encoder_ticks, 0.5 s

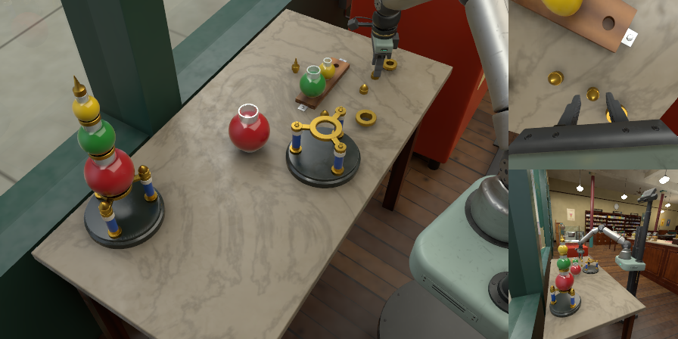R joints 32 55 9 77 -10 48 -64, 601 -274 40, 0 0 -100, 70 -71 0, 44. Torso joints 438. Base. Camera -106 814 1085, 49 -41 -77, -67 -74 -3
2411,2675,2155,2930,1933,2595,1318,44,438,0,0,2048

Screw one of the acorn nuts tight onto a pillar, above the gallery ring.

2409,2702,2152,2926,1929,2572,1319,44,438,0,0,2048
